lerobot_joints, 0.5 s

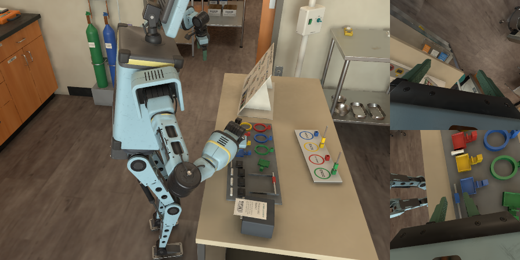R joints 17 66 -21 131 77 -68 150, 328 -250 59, 15 49 -86, 96 -29 0, 39. L joints 138 79 -113 130 91 -102 52, 336 401 245, 8 22 -97, -6 97 21, 110. Torso joints 498. Base. Camera -44 -1281 992, 16 78 -60, 98 -20 -1
{"right_j1.pos": 17.1, "right_j2.pos": 65.7, "right_j3.pos": -20.7, "right_j4.pos": 130.8, "right_j5.pos": 76.8, "right_j6.pos": -67.5, "right_j7.pos": 149.8, "right_grip.pos": 35, "left_j1.pos": 138.1, "left_j2.pos": 78.8, "left_j3.pos": -112.9, "left_j4.pos": 130.1, "left_j5.pos": 91.0, "left_j6.pos": -101.7, "left_j7.pos": 51.7, "left_grip.pos": 100, "t1.pos": 497.7, "forward.pos": 0.0, "left.pos": 0.0, "turn_left.pos": 0.0}

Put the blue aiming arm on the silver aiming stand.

{"right_j1.pos": 15.5, "right_j2.pos": 63.9, "right_j3.pos": -22.3, "right_j4.pos": 128.2, "right_j5.pos": 74.6, "right_j6.pos": -65.6, "right_j7.pos": 147.9, "right_grip.pos": 25, "left_j1.pos": 138.1, "left_j2.pos": 78.8, "left_j3.pos": -112.9, "left_j4.pos": 130.1, "left_j5.pos": 91.0, "left_j6.pos": -101.7, "left_j7.pos": 51.7, "left_grip.pos": 100, "t1.pos": 497.6, "forward.pos": -0.1, "left.pos": -0.1, "turn_left.pos": 0.0}
